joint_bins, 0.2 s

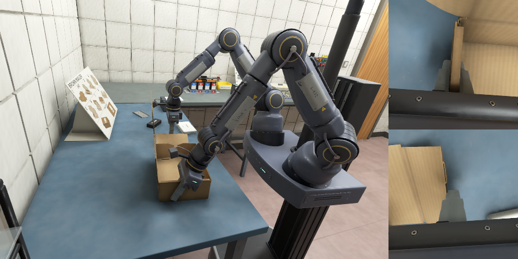R joints -2 41 -10 92 -19 47 7, 509 -259 50, 0 -1 -100, 0 -100 1, 0. L joints -32 51 -33 107 16 5 -6, 541 145 24, 43 0 -90, 0 -100 0, 9. Torso joints 577. Base. Camera 637 675 516, -23 -88 -42, -97 20 10

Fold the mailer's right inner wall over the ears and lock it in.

119 120 129 128 129 139 134 0 128 128 128 128 128 128 128 13 128 128 128 128
